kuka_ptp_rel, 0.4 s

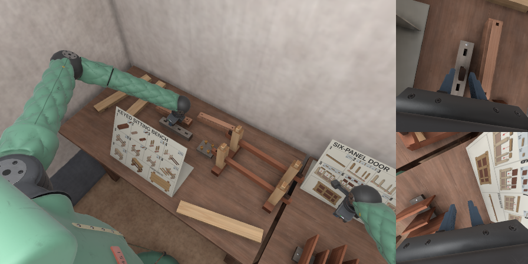R joints 96 53 -123 94 -94 56 132, 823 -410 201, 14 0 -99, 99 0 14, 29. L joints 76 56 -110 98 65 -78 152, 699 453 81, -7 35 -93, 98 18 0, 33. Torso joints 873. Base. Camera 234 -222 1193, 38 40 -83, 71 -70 -1

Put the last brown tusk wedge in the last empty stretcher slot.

R: PTP_REL {A1 -0.05, A2 -0.03, A3 -0.02, A4 -0.03, A5 -0.02, A6 -0.05, A7 0.01}
L: PTP_REL {A1 -0.05, A2 -0.37, A3 -0.91, A4 -0.63, A5 -0.06, A6 0.98, A7 0.15}
